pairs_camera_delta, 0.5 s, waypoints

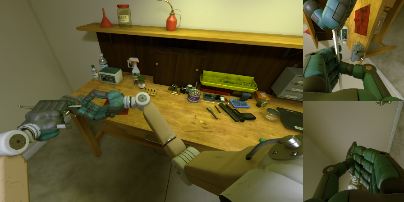R -307 14 594, -100 4 -6, 1 92 39, 0, tips 0 -8 178, 43 16 184, 14 16 184, -14 16 184, -43 16 184. L -426 64 612, -6 -23 97, 2 97 23, 0, tips 0 -29 148, 43 -48 185, 14 -48 185, -14 -48 185, -43 -48 185. Camera 694, 0 -76 -65

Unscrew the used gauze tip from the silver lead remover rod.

R: position x=+1 y=+5 z=-4 rotation rx=+60.4 ry=-2.3 rz=+3.2 thumb thumb_x=+0 thumb_y=-6 thumb_z=+2 index index_x=+0 index_y=-11 index_z=-1 middle middle_x=+0 middle_y=-11 middle_z=-1 ring ring_x=+0 ring_y=-11 ring_z=-1 little little_x=+0 little_y=-11 little_z=-1 | L: position x=+0 y=-1 z=+0 rotation rx=+0.0 ry=+0.0 rz=-0.4 thumb thumb_x=+0 thumb_y=-5 thumb_z=-2 index index_x=+0 index_y=+11 index_z=-1 middle middle_x=+0 middle_y=+11 middle_z=-1 ring ring_x=+0 ring_y=+11 ring_z=-1 little little_x=+0 little_y=+11 little_z=-1
